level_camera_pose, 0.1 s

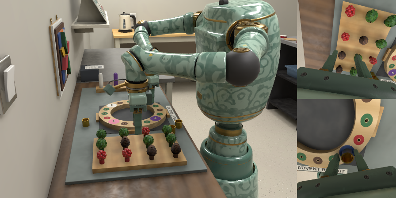R 2 499 1280, 0 100 0, -47 0 88, 40. L -35 413 824, 0 100 0, -12 0 99, 48. Base. Camera 557, 0 36 93, 100 0 0
R500625570500600500453500588040 L491603456500600500488500599048 B500500500

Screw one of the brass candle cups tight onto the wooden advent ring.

R500625570500600500418500557040
